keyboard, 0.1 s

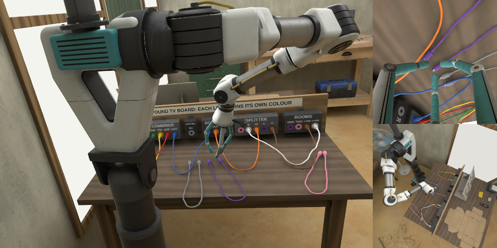R 59 561 976, -22 97 13, -87 -13 -48, 27, tips 0 -20 200, 17 10 200, -17 10 199. Base. Camera 616, -5 40 92, 99 11 0

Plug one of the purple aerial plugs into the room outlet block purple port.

> d3 f10 w1
